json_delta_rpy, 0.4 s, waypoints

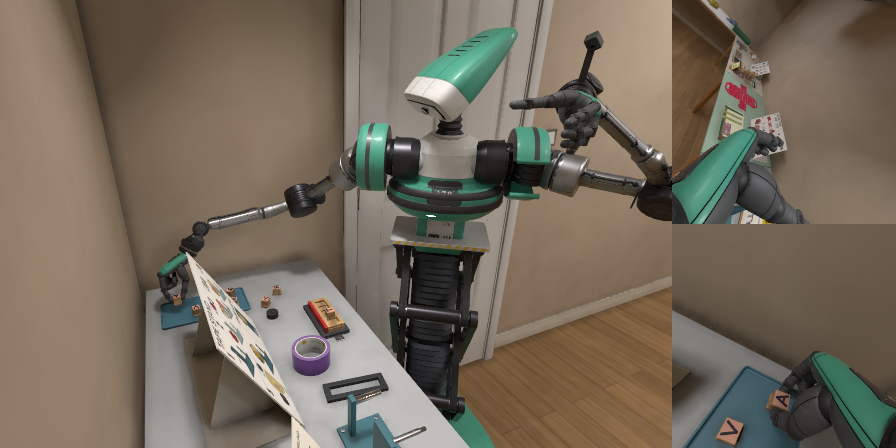R 253 -770 53, 22 17 -96, 62 -79 1, 8, tips 15 29 124, 16 60 125, 7 44 64, -10 41 57, -22 41 52. L 427 129 634, 54 -84 -9, -82 -55 18, 96, tips 15 12 123, 21 -106 124, 4 -106 125, -13 -107 122, -28 -104 102. Base. Camera 1162 -40 718, -90 -22 -38, -23 97 -1

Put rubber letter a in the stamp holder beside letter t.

{"right": {"position": {"x": -4.8, "y": 60.6, "z": 76.7}, "rotation": {"roll": 0.2, "pitch": 0.3, "yaw": -15.4}, "grip": 0.00, "thumb": {"thumb_x": 1.3, "thumb_y": 16.8, "thumb_z": -4.8}, "index": {"index_x": 3.1, "index_y": -15.0, "index_z": -5.1}, "middle": {"middle_x": 0.0, "middle_y": 1.0, "middle_z": -1.4}, "ring": {"ring_x": 0.0, "ring_y": 1.3, "ring_z": -0.8}, "little": {"little_x": 0.2, "little_y": 0.4, "little_z": -0.6}}, "left": {"position": {"x": -0.7, "y": 0.5, "z": -0.5}, "rotation": {"roll": 0.0, "pitch": 0.1, "yaw": 0.1}}, "base": {"forward": 0.0, "left": -0.2, "turn_left": 0.1}}
